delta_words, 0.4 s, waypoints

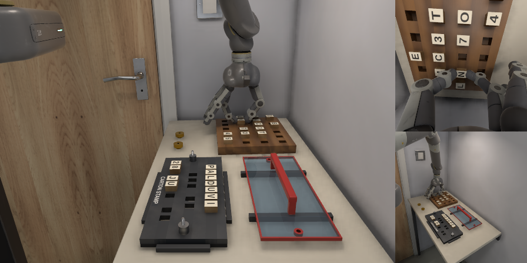R 128 304 901, 1 100 0, -100 1 3, 18, tips 0 -21 175, 30 110 169, 0 20 177, -30 110 169. Camera 354, -1 36 93, 100 4 0

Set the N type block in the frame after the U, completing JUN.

R left 5 up 31 near 8 close 15t500513495i500489506m500479491r500489507
